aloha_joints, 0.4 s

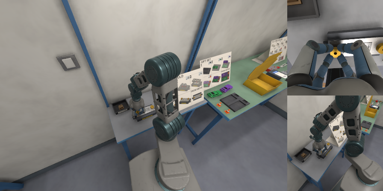R joints 8 -31 12 136 0 33 151, 476 86 68, 0 0 -100, -61 -79 0, 21, tips 0 -20 156, 21 0 157, 0 21 157, -20 0 156. Torso joints 590. Base. Camera 17 145 761, 66 -15 -74, -23 -97 0
[0.137, -0.538, 0.206, 2.365, -0.006, 0.569, 2.635, 0.13, 0.000, -0.020, 0.156, 0.021, 0.000, 0.157, 0.000, 0.021, 0.157, -0.020, 0.000, 0.156, 0.590, 0.000, 0.000, 0.000]

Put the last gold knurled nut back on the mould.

[0.153, -0.564, 0.214, 2.360, -0.006, 0.567, 2.507, 0.18, 0.000, -0.024, 0.156, 0.025, 0.000, 0.157, 0.000, 0.026, 0.157, -0.024, 0.000, 0.156, 0.590, 0.000, 0.000, 0.000]
